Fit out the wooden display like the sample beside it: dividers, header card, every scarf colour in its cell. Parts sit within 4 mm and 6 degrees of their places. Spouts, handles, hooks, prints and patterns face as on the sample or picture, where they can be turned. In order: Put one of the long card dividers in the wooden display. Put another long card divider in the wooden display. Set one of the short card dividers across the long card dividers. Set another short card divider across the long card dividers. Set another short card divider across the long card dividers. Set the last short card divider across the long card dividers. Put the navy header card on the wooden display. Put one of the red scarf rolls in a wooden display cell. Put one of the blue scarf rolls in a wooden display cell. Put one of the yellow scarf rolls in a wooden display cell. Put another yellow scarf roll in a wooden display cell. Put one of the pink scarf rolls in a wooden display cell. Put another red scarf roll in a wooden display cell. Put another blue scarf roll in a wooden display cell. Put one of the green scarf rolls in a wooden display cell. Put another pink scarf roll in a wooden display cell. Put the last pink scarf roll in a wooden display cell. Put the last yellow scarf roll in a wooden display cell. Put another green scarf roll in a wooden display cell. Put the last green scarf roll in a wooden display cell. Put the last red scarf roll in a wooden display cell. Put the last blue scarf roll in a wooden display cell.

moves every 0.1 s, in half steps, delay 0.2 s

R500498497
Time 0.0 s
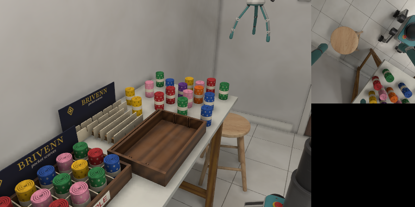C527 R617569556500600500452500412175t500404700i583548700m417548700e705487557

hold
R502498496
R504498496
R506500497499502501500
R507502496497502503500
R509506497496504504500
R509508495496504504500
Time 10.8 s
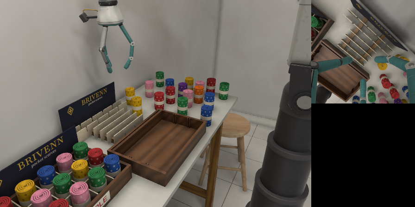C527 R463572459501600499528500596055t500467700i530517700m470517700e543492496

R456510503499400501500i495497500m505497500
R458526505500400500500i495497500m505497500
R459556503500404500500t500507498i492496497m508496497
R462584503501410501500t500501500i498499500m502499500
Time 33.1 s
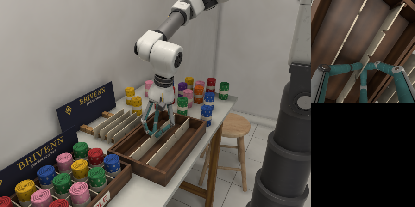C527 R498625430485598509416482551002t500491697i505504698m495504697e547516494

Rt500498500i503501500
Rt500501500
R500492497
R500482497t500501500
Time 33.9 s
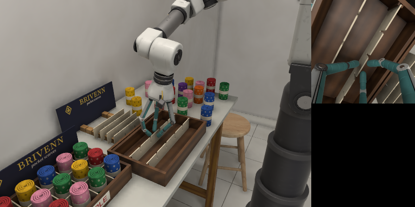C527 R497622430485599508416483551021t500483700i515508699m486508700e547515495

R398484561489500482500
R394492562489500482500
R411498552489500485500
R436498537493500490500
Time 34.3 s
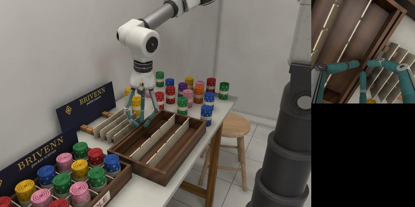C527 R484617438494600504415493552021t500483700i515508699m486508700e546512495

R463498520
R482496508499500499500
hold
hold
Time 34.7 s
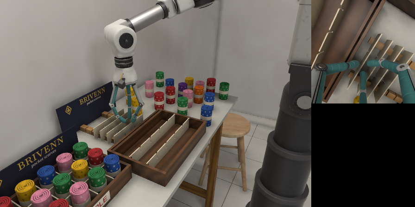C527 R474617444500600500414500552021t500483700i515508699m486508700e543514491

hold
R501506499
R501514499
R503528500
R501536499
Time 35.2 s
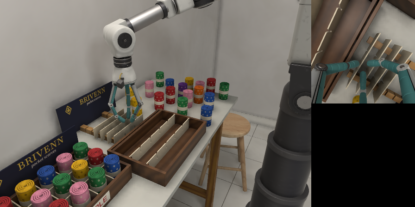C527 R473617445500600500414500552021t500483700i515508699m486508700e543514491

R503534497
R503528497
R500514497501502501500
R500506497
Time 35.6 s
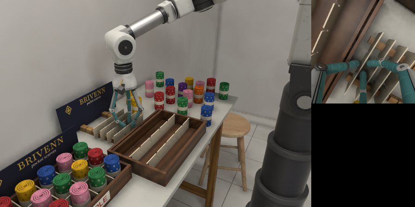C527 R474623445500600500414501552021t500483700i515508699m486508700e543517490

hold
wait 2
Rt500505500i496498500m504498500
hold
Rt500505500i496498500m505498500
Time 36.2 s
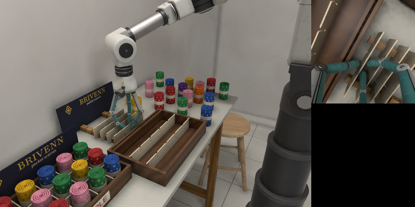C527 R473625445500600500415500553021t500483700i515508699m486508700e543518489

Rt500505500i496498500m504497500
Rt500505500i496498500m504497500
Rt500505500i496498500m504497500
Rt500500499i496498500m505497499
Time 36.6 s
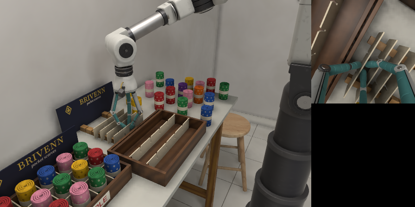C527 R473625445500600500415500553010t500489700i511506699m490506700e543518489

Rt500500499i501500500m505497499
Rt500516494i485491493m516490492
Rt500530487i469482482m530482482
Rt500539480i457474471m541474471
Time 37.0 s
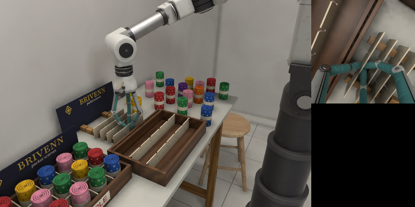C527 R473624445500600500415500553004t500490700i507504700m495504700e543518489

Rm540473471
R500490497i459475472
R500478497t500535482
R503452494500504500500m540472472
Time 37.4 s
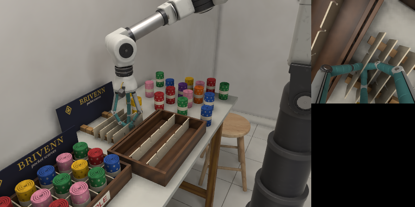C527 R474625445500600500415500553000t500495698i504504698m497504699e543518489

R505422488500512500500
R516408471500532500500
R528414447500560500500
R539436425501584499500
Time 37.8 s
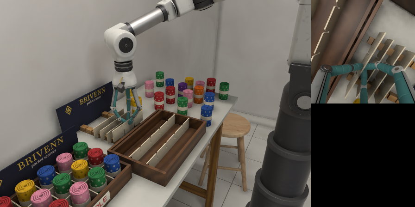C527 R474618444500600500416500554000t500495698i504504698m497504699e543515491

R543462415501598499500m539471471
R546482412501602499500
R546494412500604500500
R546498412499604499500
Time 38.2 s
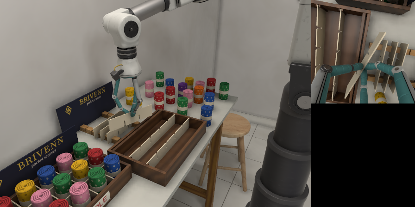C527 R478607436500600500438500579000t500495698i504504698m497504699e542509492

R545500410499604499500
R545504413499602499500
R542512416500598500500
R537520431500582500500m539470471
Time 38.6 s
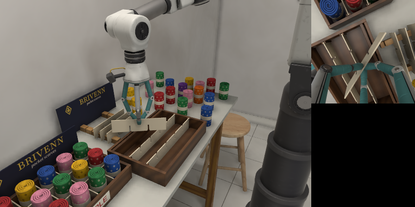C527 R486606420500600500500500600000t500495698i504504698m497504698e539512488

R524526451500558500500
R514524473500532500500t500536481m541474471
R507516487
hold
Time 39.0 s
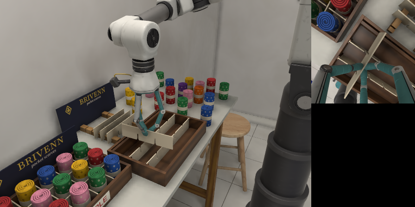C527 R492609408500600500547500588000t500495698i504504698m497504698e537517482

Rt500535482
hold
hold
R500498494506502503500
R500498492510504504500
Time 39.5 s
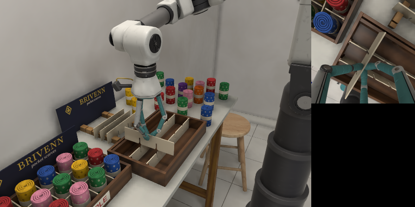C527 R493611407500600500552500586000t500495698i504504698m497504698e537518481

R500498489514504505500
R501500490516502504500
R501506493511502502500
R501512496
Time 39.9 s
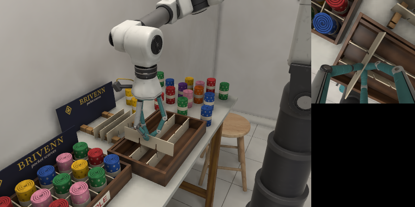C527 R493611406499600503553498585000t500495698i504504698m497504698e535517479

R504514496
R505514494
R505512494
R504512496499500499500
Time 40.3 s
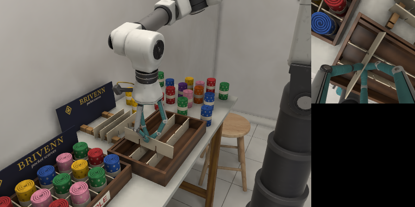C527 R493613406498600509554494584000t500495698i504504698m497504698e534518476

R499510499497500494500
R496510502494500492500
hold
R499504499
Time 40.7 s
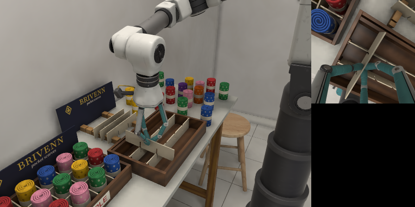C527 R494615405498600508554494584000t500495698i504504698m497504698e534519476

hold
hold
hold
R499510499500500497500
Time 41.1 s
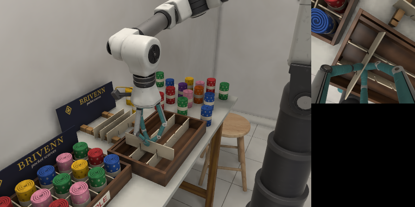C527 R493616406501600506554494584000t500495698i504504698m497504698e534520476

R499520499
R499532499498500496500
R499536499
R501536499
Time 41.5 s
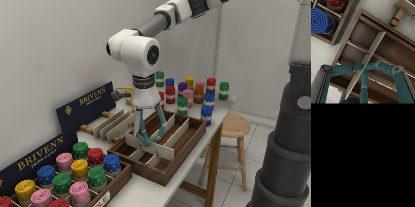C527 R493617406502600506554494584000t500495698i504504698m497504698e534521476

R501530499
R501522499
R500514497
R500508497
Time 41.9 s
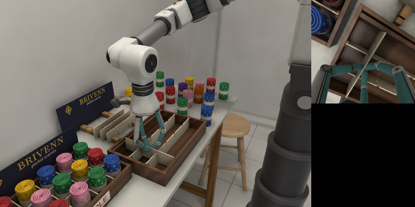C527 R493623406504600505554494584000t500495698i504504698m497504698e535524475

hold
hold
hold
Rt500527487i468480481m532479480
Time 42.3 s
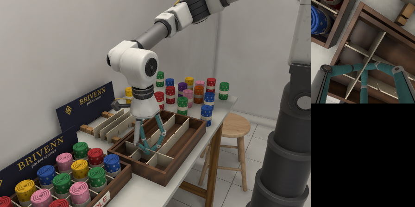C527 R493625406504600505554494584000t500495698i504504698m497505698e535525474

Rt500509496i489493495m512493495
Rt500499500i501500500m499500500
Rt500499500i501500500m499500500
Rt500499500i501500500m499500500
Rt500499500i501500500m499500500
Rt500495500i504502500m494503500
Rt500491501i507502501m490503500
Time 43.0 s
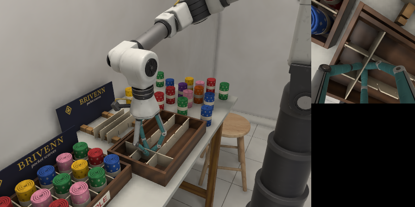C527 R493625406503600505554494584004t500492698i507506699m495506699e535525474

Rm491502500
Rm496500500
R501496499i503501500m497500501
R501486499m497500501
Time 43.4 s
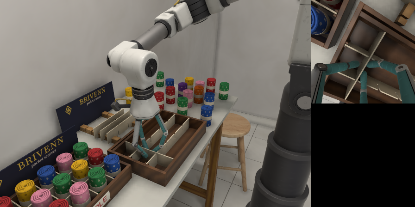C527 R493625406503600505554494584018t500483699i512508699m488509699e535525474

R500474500500496500500i503501500m496500501
R489462515500482500500
R479456532500462500500m500500501
R464462557497438500500i499499500m501500500
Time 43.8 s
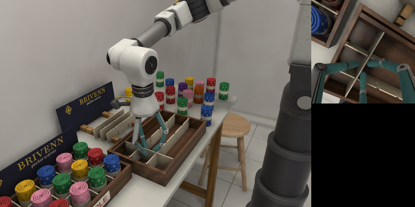C527 R493623406503600505553494585022t500483699i515509699m485508700e535524475

R456474574497420500500
R450486587496408499500
R447494590496404499500
R444496590496402499500
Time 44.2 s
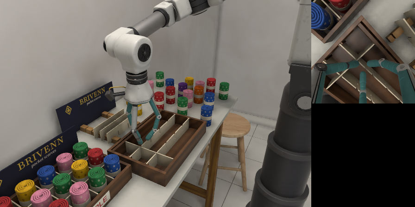C527 R487617416502600504520495598021t500483699i514508699m485508700e536518480

R444498590497402500500
R446498589497402500500
R446498589497404500500
R448498583496408499500
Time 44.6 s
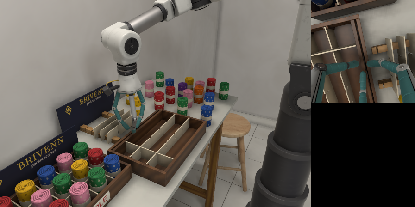C527 R478617431500600503466498594021t500483699i514508699m485508700e539515485

R452498576497416500500
R466498558497434500500
R478498539499454501500
R488498519499474501500
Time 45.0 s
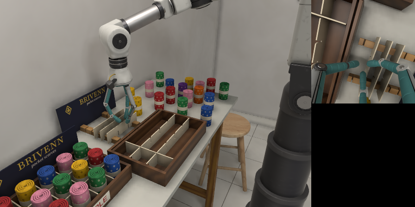C527 R469617445500600500424500565021t500483699i514508699m485508700e540514488

hold
hold
hold
hold
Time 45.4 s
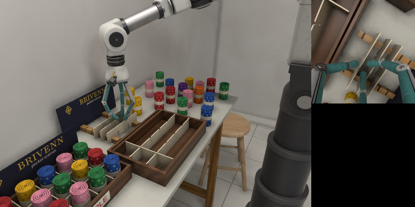C527 R467617449500600499415500552021t500483699i514508699m485508700e541514489

R501504499
R501512499501500499500
R501526499
R501534496
R501534496
R503526497
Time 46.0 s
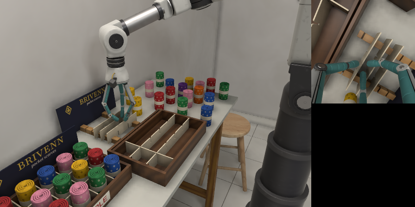C527 R467619449500600500415500552021t500483699i514508699m485508700e541515488

R501514499
hold
hold
hold
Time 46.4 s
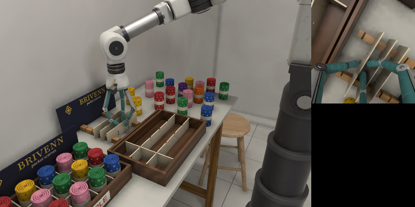C527 R467624449501600500415501552021t500483699i514508699m485508700e541518486

Rt500502500i498499500m503499500
Rt500504500i496498500m505497500
Rt500504500
Rt500504500i496498500m505497500
Rt500504500i496498500m505497500
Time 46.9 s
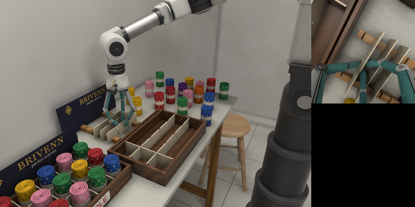C527 R467624449500600500415500552016t500485699i512507699m488507700e541518486

Rt500504500i496498500m505497500
Rt500504500i496498500m505497499
Rt500499500i496498500m500500499
Ri496497500
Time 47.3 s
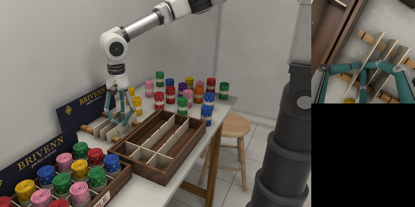C527 R467624449500600500415500552005t500490699i507505699m493504700e541518486

Rt500507498i493495497m509494497
Rt500522491i477486487m527484487
Rt500534483i462478474m541477474
Rt500537481i457475470m544474469
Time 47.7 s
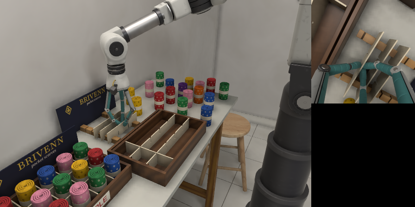C527 R467624449500600500415500552003t500489700i505503700m493504699e541518486

R500486497t500535482i458475471
R501470496
R507438493501508501500m543474470
R518416484500520500500t500534483
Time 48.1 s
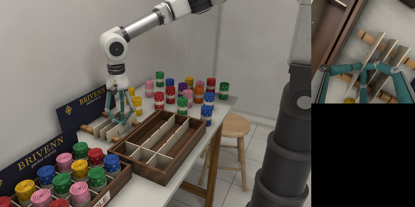C527 R467624449500600500415500552000t500494698i503503699m497503699e541518486

R537420469500548500500
R556442451500572500500
R571468438501592499500
R575484433501598499500
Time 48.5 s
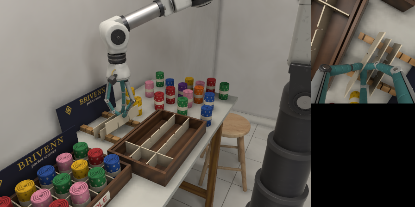C527 R469613447500600500421500561000t500494698i503503699m497503699e542512490

R577494432499602499500
R577498432499602499500
R578500433499604499500e509506508
R577500432499602499500e506510503
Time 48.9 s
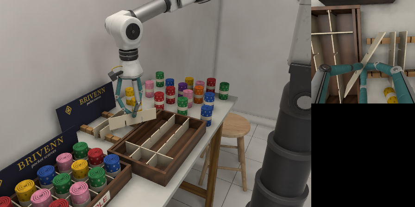C527 R481609437500600500462500593000t500494698i503503699m497503699e544510493

R574502435499598499500
R567504439500590497500
R553506454500570497500
R537508466501550499500
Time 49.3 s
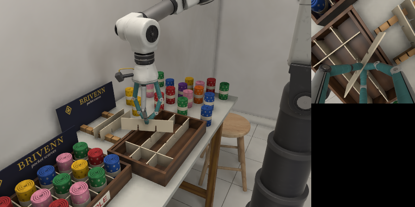C527 R493609426500600499519501598000t500494698i503503699m497503699e545512494

R520506481500528500500
hold
hold
hold
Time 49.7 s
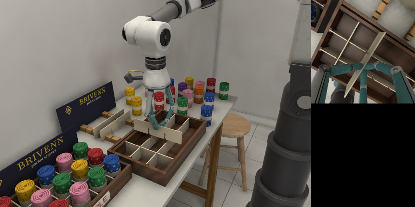C527 R501611420500600499551500586000t500494698i503503699m497503699e545515493

hold
R501498496506500503500
R503498494510500504500
R502498491514500505500
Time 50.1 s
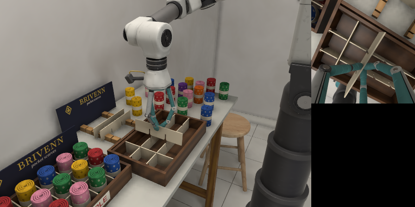C527 R501611420500600499552501585000t500494698i503503699m497503699e545515493

R502500491516500504500
R501506493
R501512496
R504514496
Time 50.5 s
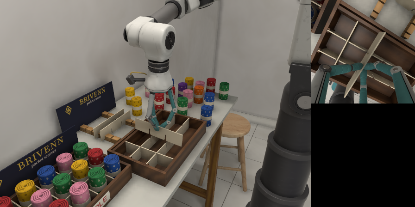C527 R501611419498600506552496585000t500494698i503503699m497503699e543514491

R507514495
R505512494
R504512496500500497500
R499510499497500494500
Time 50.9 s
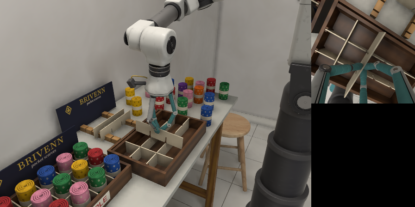C527 R501613419498600508553494585000t500494698i503503699m497503699e542515489

R496510502494500492500
hold
hold
hold
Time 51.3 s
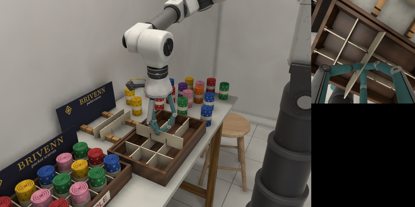C527 R501615419501600506552494585000t500494698i503503699m497503699e542516489

hold
hold
hold
R499510499500500497500
R497522500
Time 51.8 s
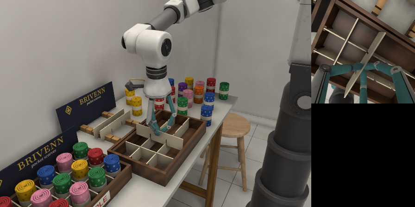C527 R502616419502600505552495585000t500494698i503503699m497503699e542517489

R499532499498500496500
R499538499
R500536497
R501532499
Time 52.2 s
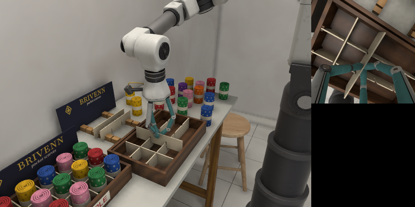C527 R501619419503600505552494585000t500494698i503503699m497503699e542518488

R500524500
R501516499
hold
hold
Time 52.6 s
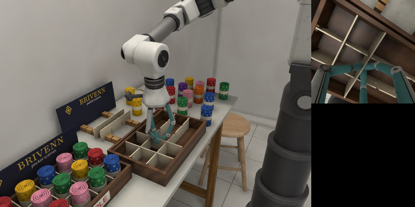C527 R501624419504600504552494585000t500494698i503503699m496503699e543521487

hold
Rt500526488i468480480m534480479
Rt500509497i488493495m512493495
Rt500499500i501500500m499500500
Rt500499500i501500500m499500500
Rt500499500i501500500m499500500
Rt500499500i501500500m499500500
Rt500494500i505503500m494503500
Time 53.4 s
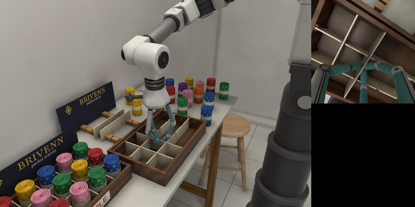C527 R501625419504600504552495585002t500492698i505504699m495504699e543522487

Rt500491501i508504500m492504500
Rt500492501i507503500
R500498497t500498501
R500496497t500501500i502500500m497500500
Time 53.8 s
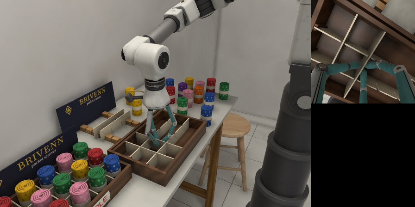C527 R501625419504600504552494585014t500485698i510507699m489507699e543522487

R500486497t500502500i503500500
R497474500500496500500
R485462511500482500500
R467456527500462500500i500500501
